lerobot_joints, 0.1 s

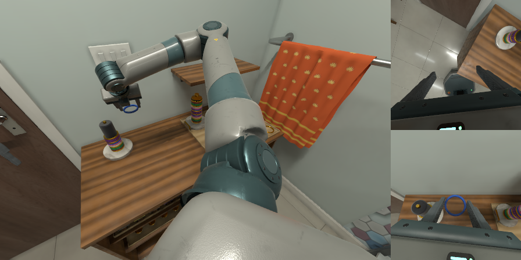R joints -50 118 48 122 63 -84 -77, 604 -487 243, 45 -45 -77, -70 -71 1, 68. L joints 101 10 -77 84 -81 106 -104, 602 -27 305, 0 0 -100, 0 -100 0, 128. Torso joints 631. Base. Head -66 41. Camera 89 -80 604, 30 -69 -66, -92 -40 0
{"right_j1.pos": -49.6, "right_j2.pos": 117.9, "right_j3.pos": 48.4, "right_j4.pos": 121.9, "right_j5.pos": 62.8, "right_j6.pos": -84.3, "right_j7.pos": -77.0, "right_grip.pos": 53, "left_j1.pos": 100.5, "left_j2.pos": 9.8, "left_j3.pos": -77.0, "left_j4.pos": 83.7, "left_j5.pos": -81.1, "left_j6.pos": 105.6, "left_j7.pos": -103.7, "left_grip.pos": 100, "t1.pos": 630.5, "forward.pos": 0.0, "left.pos": 0.0, "turn_left.pos": 0.0, "pan.pos": -66.4, "tilt.pos": 41.2}

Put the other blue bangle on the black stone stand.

{"right_j1.pos": -50.7, "right_j2.pos": 124.1, "right_j3.pos": 48.0, "right_j4.pos": 119.1, "right_j5.pos": 63.2, "right_j6.pos": -75.9, "right_j7.pos": -80.8, "right_grip.pos": 47, "left_j1.pos": 100.5, "left_j2.pos": 9.8, "left_j3.pos": -77.0, "left_j4.pos": 83.7, "left_j5.pos": -81.1, "left_j6.pos": 105.7, "left_j7.pos": -103.7, "left_grip.pos": 100, "t1.pos": 630.3, "forward.pos": 0.0, "left.pos": 0.0, "turn_left.pos": 0.0, "pan.pos": -66.4, "tilt.pos": 41.2}
